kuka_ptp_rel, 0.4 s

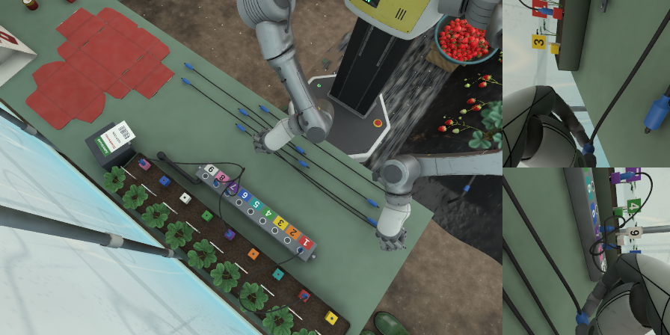R joints 102 14 -118 84 -115 87 -96, 605 -82 870, 0 -70 -71, 100 -2 1, 2, tips 17 35 123, 19 61 124, 7 48 72, -11 45 64. L joints 81 68 -123 116 19 -78 84, 614 443 871, 1 70 -71, -100 0 -2, 1, tips 18 -38 122, 19 -64 123, 7 -47 71, -11 -45 64. Torso joints 721. Base. Camera 932 191 1817, -23 -23 -95, -63 78 -3

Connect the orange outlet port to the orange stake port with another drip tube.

R: PTP_REL {A1 2.22, A2 3.76, A3 -1.24, A4 17.37, A5 -2.08, A6 7.86, A7 16.65}
R: GRIP(0.0)
R: SET_thumb({thumb_x 0.9, thumb_y 1.8, thumb_z -0.8})
R: SET_index({index_x 0.8, index_y -1.7, index_z -0.9})
L: PTP_REL {A1 -0.93, A2 -1.56, A3 -0.18, A4 14.56, A5 -2.01, A6 -19.14, A7 11.01}
L: GRIP(0.0)
L: SET_thumb({thumb_x 0.0, thumb_y -2.6, thumb_z -0.6})
L: SET_index({index_x 0.6, index_y 3.2, index_z -1.6})
L: SET_middle({middle_x 0.0, middle_y -0.9, middle_z -1.3})
L: SET_ring({ring_x 0.0, ring_y -0.7, ring_z -1.5})
SET_torso({t1 1.4})
